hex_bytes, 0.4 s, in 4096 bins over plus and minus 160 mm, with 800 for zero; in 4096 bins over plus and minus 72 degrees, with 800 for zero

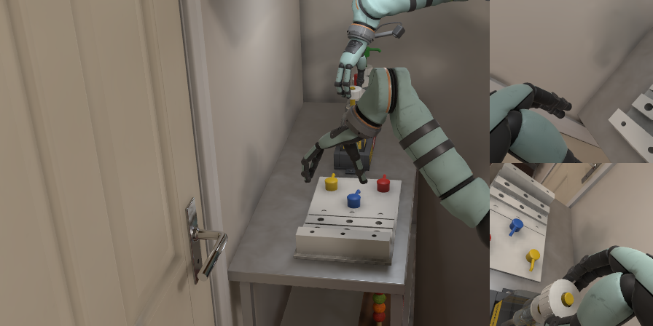R 206 641 1666, 1 100 0, -69 1 -72, 36, tips 13 16 104, 21 64 105, 6 64 105. L 120 638 1225, 0 100 -1, 95 0 -31, 81, tips 13 10 103, 18 -89 104, 3 -89 105. Base. Camera 828, -3 44 90, 100 7 0

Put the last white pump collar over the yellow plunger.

814810952800800800BE97F48187F67FD7F47FF800800800800800800800800800000800800800800800800800800800800800800
